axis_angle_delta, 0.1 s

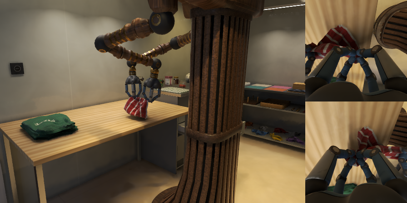R 660 -56 959, -15 5 -99, -70 70 15, 13, tips 0 -18 175, 12 1 173, 0 15 173, -13 0 172. L 474 -56 959, 16 6 -98, -69 -71 -16, 7, tips 0 14 174, 12 1 172, 0 -12 173, -15 1 174. Base. Camera -684 1085 1319, 69 -69 -22, -71 -70 0

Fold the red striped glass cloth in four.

right position: -0.1 0.7 2.0; rotation: 0.90 0.43 0.00 1.9; gripper: 0.0; thumb: 0.0 2.2 -1.5; index: -2.9 -0.1 -2.4; middle: 0.0 -3.2 -2.4; ring: 2.9 0.0 -2.3
left position: 0.0 0.5 2.0; rotation: 0.99 -0.13 0.00 1.5; gripper: 0.0; thumb: 0.0 -2.0 -1.4; index: -3.1 -0.1 -2.3; middle: 0.0 3.0 -2.4; ring: 3.3 -0.1 -2.5
base: 0.0 0.0 0.0
